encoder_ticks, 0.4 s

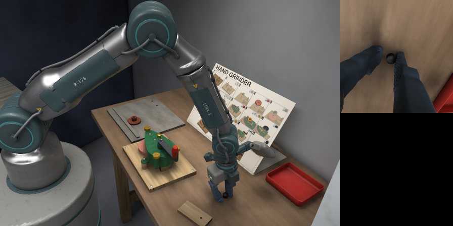R joints 47 49 104 13 17 55, 439 -412 13, 16 -7 -98, 90 -41 18, 27. Torso joints 257. Base. Camera -213 -674 759, 66 52 -54, 62 -78 1
2581,2611,3232,2198,2245,2677,27,257,0,0,2048

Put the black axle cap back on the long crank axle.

2581,2611,3232,2198,2245,2677,10,257,0,0,2048
